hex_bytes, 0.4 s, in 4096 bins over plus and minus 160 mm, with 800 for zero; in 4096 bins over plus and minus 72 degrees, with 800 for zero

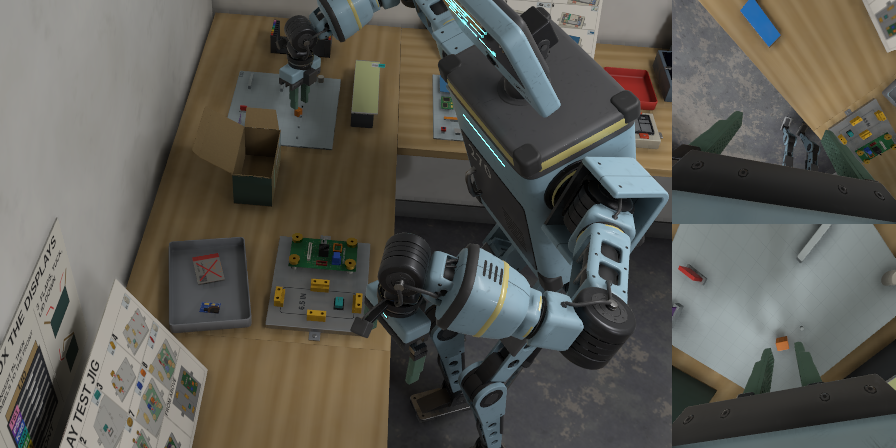R -32 1378 1823, 0 100 0, 64 0 77, 30. L 144 1124 831, 0 100 0, -53 0 85, 110. Base. Camera 1430, 3 71 70, 100 -5 0

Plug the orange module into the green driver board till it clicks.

8097E592D80080E80EBA2800800800800800800000800800800
